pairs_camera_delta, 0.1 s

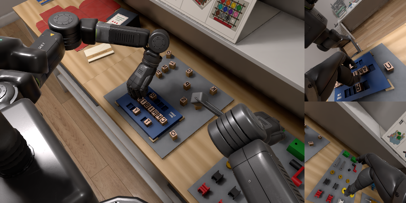R 228 99 626, 11 60 79, 77 -55 32, 96, tips 15 -12 123, 21 106 124, 4 106 125, -13 107 122, -28 104 102. L -47 -26 993, 9 62 78, 73 -58 37, 13, tips 15 -27 124, 16 -66 126, 6 -43 68, -10 -41 59, -22 -40 54. Base. Camera 1612, -11 -60 -79

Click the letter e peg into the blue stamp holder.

R: position x=+0 y=+0 z=+1 rotation rx=+0.0 ry=-0.1 rz=+0.0 | L: position x=+11 y=-2 z=-6 rotation rx=-1.4 ry=-7.8 rz=-10.2 grip=-2 thumb thumb_x=+0 thumb_y=-1 thumb_z=+0 index index_x=+0 index_y=+2 index_z=+0 middle middle_x=+0 middle_y=+0 middle_z=+3 ring ring_x=+0 ring_y=+2 ring_z=+2 little little_x=+0 little_y=+1 little_z=+4
